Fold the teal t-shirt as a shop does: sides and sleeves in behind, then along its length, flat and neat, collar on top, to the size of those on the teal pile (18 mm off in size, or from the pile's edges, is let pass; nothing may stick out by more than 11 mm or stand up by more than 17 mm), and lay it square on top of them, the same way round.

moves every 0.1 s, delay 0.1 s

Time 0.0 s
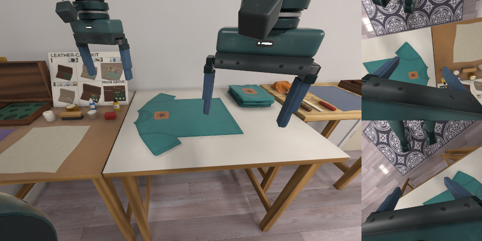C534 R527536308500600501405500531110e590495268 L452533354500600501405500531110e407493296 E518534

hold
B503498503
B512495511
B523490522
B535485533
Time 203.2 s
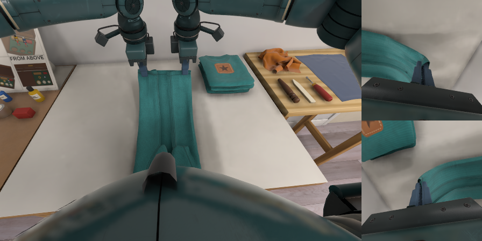C551 R504576366498598519509519402004e571517318 L470575362499598521491479597004e414516301 E494552

R501486487505500500500 L501485487505500500500
R501487487505500500500 L501487487504500500500
R501488487504500501500 L501489487504500501500
R501490488503500501500 L501490488504500501500
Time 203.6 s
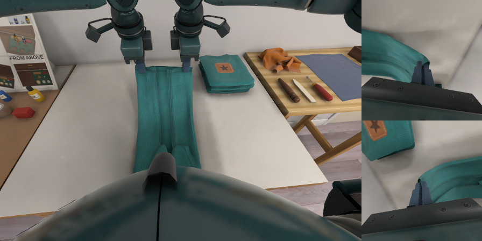C551 R504570360498596526509526404004e575512315 L470568357498596528491472596004e410511297 E494552

R501492490503500500500 L501491489503500500500
R501494491503500500500 L500493491502500500500
R501496494 L500496495
hold
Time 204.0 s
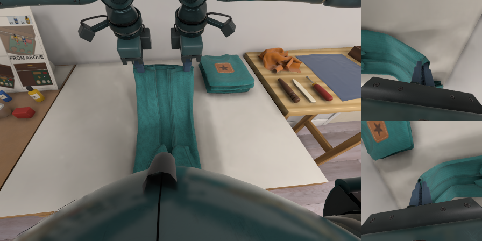C551 R505566356497595531509531405004e578510314 L470565352497595532491468594004e408509295 E494552

hold
hold
hold
L500500500501500500500
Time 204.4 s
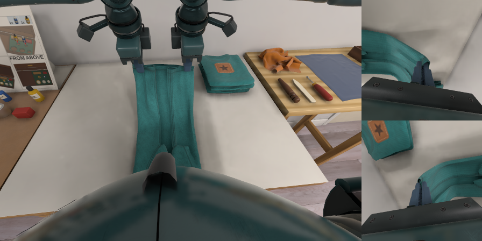C551 R505566356497595531509531405004e578510314 L470565352497595532491468594004e408509295 E494552

hold
R499499500
hold
hold
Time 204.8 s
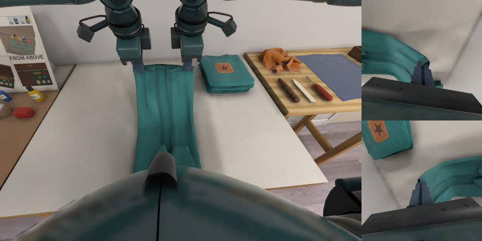C551 R505566356497595530509531405004e577510314 L470565352497595532491467594004e408509295 E494552

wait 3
B499500500
B493500500
B481501500
B468501500
B456501500
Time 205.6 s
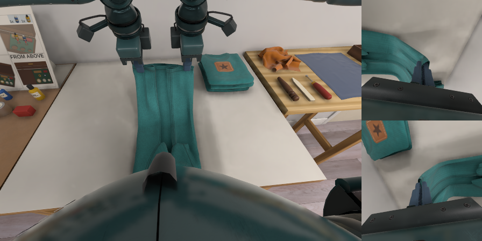C551 R505566356497595530509530405004e578510311 L470565352497595532491468594004e408509293 E494552

B447501500
B441502500
B438502500
B438502500
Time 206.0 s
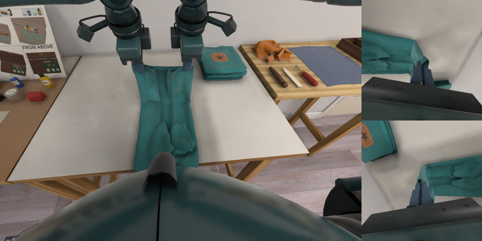C551 R505566356497595530509531405004e577510314 L470565352497595532491468594004e408509295 E494552

B441502500
B448502500
B457501500
B468501500
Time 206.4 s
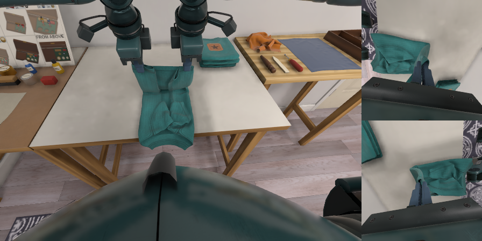C551 R505566356497595531509531405004e578510312 L470564352497594533491467594004e408509294 E494552

B480501500
hold
hold
hold
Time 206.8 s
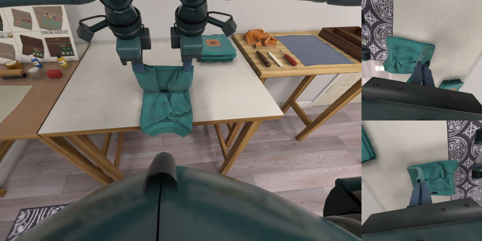C551 R505566356497595531509531405004e577510314 L470565352497594533491467594004e408509296 E494552

hold
hold
hold
hold
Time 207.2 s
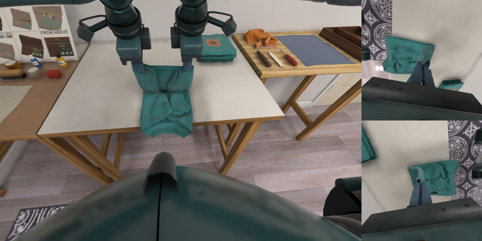C551 R505566356497595530509531405004e577510314 L470565352497595532491467594004e408509295 E494552

hold
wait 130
R500503497502500500500 L500503498501500500500
R501506493504500500500 L500506496502500500500
R501508492505501500500 L500508494503500501500
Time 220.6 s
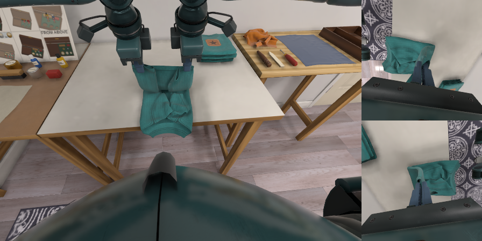C551 R505567355497595532509533406004e578510314 L470566352497594533491467594004e407510295 E494552

R501509492505501500500 L501508493505501501500
R501509492506500501500 L501509492506501500500
R501510491506500501500 L500510491506500500500
R501511490507501500500 L501510491506500500500
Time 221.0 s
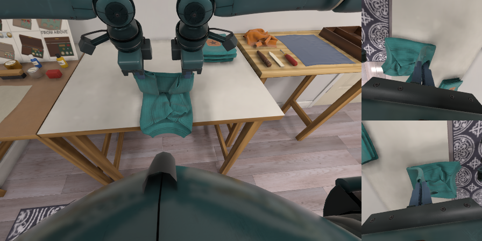C551 R505571351496591540508541409004e580510313 L471569349497591540492459591004e405510294 E494552

R501511490507501500500 L501511491507501501500
R500511490507500501500 L500512490508501501500
R501512490508500501500 L500512490508500501500
R501513490509501500500 L500512491508500501500
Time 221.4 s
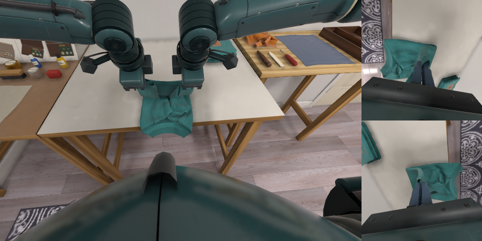C551 R505576347496586550507550414004e581511313 L471574344496586550493449586004e404511293 E494552

R501513490509501500500 L500513490509501501500
R501514491509500501500 L500514490510501500500
R501514491510500501500e492503504 L501514491510500500500e503504503
R501514491511501500500 L501514491510500501500
